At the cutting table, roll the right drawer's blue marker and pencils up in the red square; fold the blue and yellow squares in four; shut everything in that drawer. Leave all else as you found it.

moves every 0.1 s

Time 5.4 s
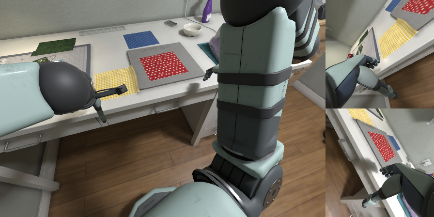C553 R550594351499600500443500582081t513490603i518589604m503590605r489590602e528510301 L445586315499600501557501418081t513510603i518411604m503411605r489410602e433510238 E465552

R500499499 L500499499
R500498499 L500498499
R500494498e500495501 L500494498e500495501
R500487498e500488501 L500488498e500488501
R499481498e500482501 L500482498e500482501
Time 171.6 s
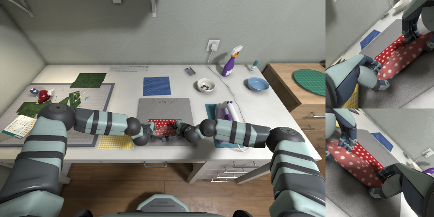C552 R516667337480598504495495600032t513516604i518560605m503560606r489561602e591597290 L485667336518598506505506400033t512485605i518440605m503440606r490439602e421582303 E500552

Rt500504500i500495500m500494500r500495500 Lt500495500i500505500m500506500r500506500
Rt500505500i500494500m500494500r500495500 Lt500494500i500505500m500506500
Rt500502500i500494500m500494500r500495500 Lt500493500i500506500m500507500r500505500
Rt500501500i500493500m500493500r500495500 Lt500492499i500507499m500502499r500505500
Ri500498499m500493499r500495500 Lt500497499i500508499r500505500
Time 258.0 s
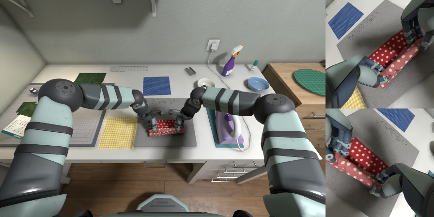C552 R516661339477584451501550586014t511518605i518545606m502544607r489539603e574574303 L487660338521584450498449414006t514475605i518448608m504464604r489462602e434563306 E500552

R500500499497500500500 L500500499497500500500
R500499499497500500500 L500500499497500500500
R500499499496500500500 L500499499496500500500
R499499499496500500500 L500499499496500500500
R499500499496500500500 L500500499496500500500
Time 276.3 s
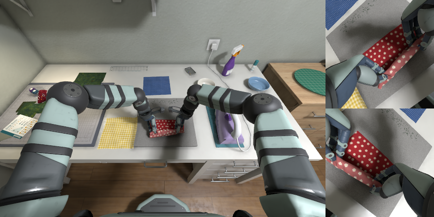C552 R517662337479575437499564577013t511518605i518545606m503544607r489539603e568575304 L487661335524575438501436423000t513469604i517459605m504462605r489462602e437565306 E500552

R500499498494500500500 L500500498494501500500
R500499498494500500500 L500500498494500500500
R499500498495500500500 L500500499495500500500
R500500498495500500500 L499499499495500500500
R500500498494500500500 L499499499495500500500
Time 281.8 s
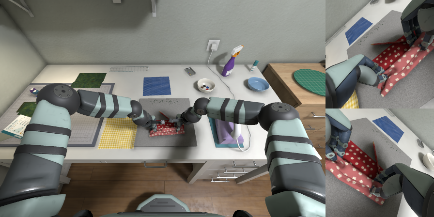C552 R516665343478594475498525597013t510517605i518543605m503543606r489539602e580580300 L487665341523594476502475403000t513469604i517459605m504462605r489462602e430566306 E500552

R501501498506501500500 L500500498505500500500
R500501498505500500500 L500500499505500500500
R500500498504500500500 L500500498504500500500
R500500499504500500500 L500500499503500500500
hold
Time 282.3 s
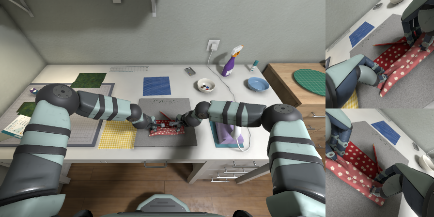C552 R516666343478596482497518598013t510518605i518543605m503544607r490538602e582580300 L487665341523596483502482402000t513469604i517459605m504462605r489462602e430566306 E500552

hold
hold
hold
hold
hold
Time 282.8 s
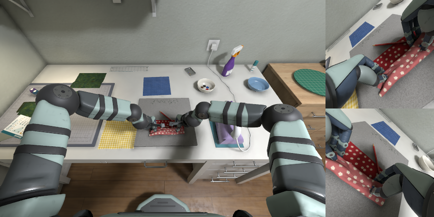C552 R516666343478596482497518598013t510518605i518543605m503544607r490538602e582580300 L487665341523596483502482402000t513469604i517459605m504462605r489462602e430566306 E500552

hold
hold
hold
hold
hold
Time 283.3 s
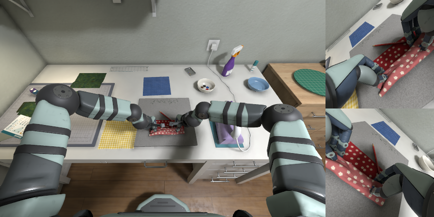C552 R516666343478596482497518598013t510518605i518543605m503544607r490538602e582580300 L487665341523596483502482402000t513469604i517459605m504462605r489462602e430566306 E500552

hold
hold
R501500499
hold
hold
hold
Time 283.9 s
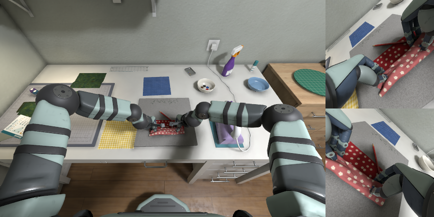C552 R516666343478596482497518598013t510518605i518543605m503544607r490538602e582580300 L487665341523596483502482402000t513469604i517459605m504462605r489462602e430566306 E500552

hold
hold
hold
hold
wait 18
L500499501
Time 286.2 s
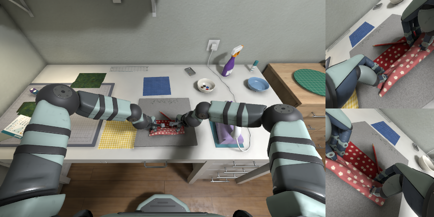C552 R516666343478596482497517598013t510518605i518543605m503544607r490538602e582580299 L487665341523596483502482402000t513469604i517459605m504462605r489462602e430566306 E500552

L500499502t501490497i500505498m499501499r500498500
Lt500496499i500498500m499494500r500494500
L500499500t500497500i500496500m499493500
L500499500t500501500i500491500m500489500r500490500
L500498501t500505500i500486500m500489500r500488500
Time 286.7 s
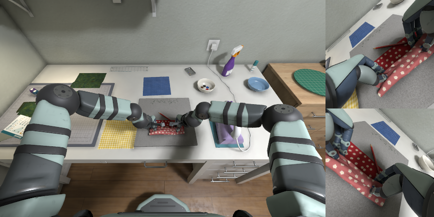C552 R516666343478596482497517598013t510518605i518543605m503544607r489539603e582581299 L487665342523596483502482402002t512469604i517455606m503454605r489454602e430566306 E500552

Lt500510500i500485499m500488500r500487500
Lt500501500i500497500m500499500r500499500
L500499499t500501500i501500500m500499500r501500500
L500497500t500503500i500499500m500498500r500498500
R500498498 L500494501t500507500i500494500m500493500r500493500
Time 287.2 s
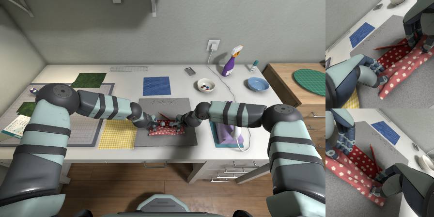C552 R516666343478596482497517598013t510518605i518543605m503544607r489539603e582581299 L487664343523596483502482402014t512474604i518447605m503447605r490447602e430566306 E500552

R500496498 L500491501
R500495498 L498486502
R500495498 L497482504
R499496498 L496480505
R499496498 L496480507
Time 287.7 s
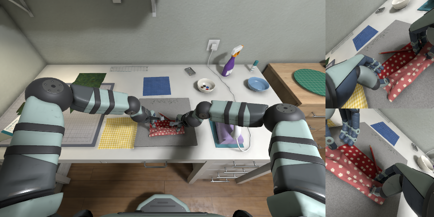C552 R517664342478596483498517598013t510518605i518544606m503544607r489539603e583580299 L486657345523596483502482402026t512480604i518441605m503441605r489441602e429561305 E500552

L495483507
L495487506
L497493503
hold
L500499499
hold
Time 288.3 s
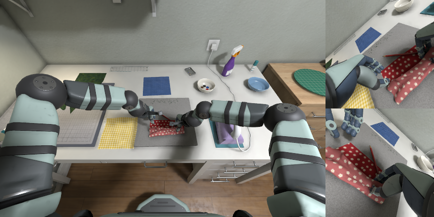C552 R517664342478596483498517598013t510518605i518544606m503544607r489539603e583579299 L484652348523596483502482402026t512480604i518441605m503441605r489441602e427557303 E500552

hold
R500499498500501500500 L501499500501503500500
L501499501502505501500t500501500i500499500m500499500r500499500
R500498499499500500500 L502500503502508501500
R500498499499500501500 L503500504502510501500t500502500i500498500m500498500r500498500
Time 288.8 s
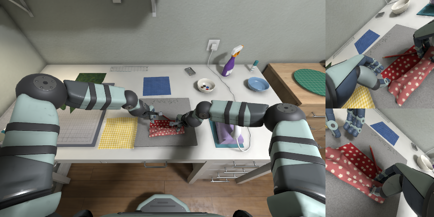C552 R517664342478596483498518598013t510518605i518544606m503544607r489539603e583579299 L485651348521596484497484401027t512480604i518441605m503441605r489441602e427557304 E500552

L503500505502512502500i500499500
R500498499499501500500 L504499506503513502500i500499500r500498500
R500497499499501500500 L505499506503513502500i500499500
R500497499499501501500 L504499505503513502500t500502500m500499500
L504499505503513502500i500499500e503505502
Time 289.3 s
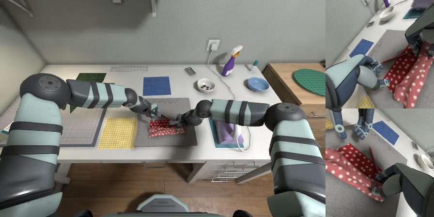C552 R517663342476595481499520598013t510518605i518544606m503544606r489539603e583579299 L487652352513598484473488405030t512482604i518439605m503439605r489438602e429557304 E500552

R500498499499500501500 L506499505503514502500i500498500m500498500r500499500
R499498499498500500500 L506500505503514502500
R500498499498501500500 L505500505503513502500t501502500m500498500r500498500
R500498499 L505499505503513501500i500499500
R500498498499501501500 L506500505503513502500i500499500r500498500
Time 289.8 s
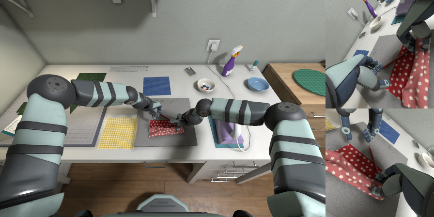C552 R517663342475594478500522597013t510518605i518544606m503544606r489539603e583578299 L490652356506599486450491414035t513484604i518437606m503437605r489437602e432558305 E500552

R500498498 L506500504503514502500i500499500
R500498499499500501500 L506500504503514502500t500502500i500498500m500499500r500498500
R500498499 L506500504503513502500
R500498499499501500500 L506500505503513502500m500498500
R500498498499501500500 L506500504503513501500i500499500
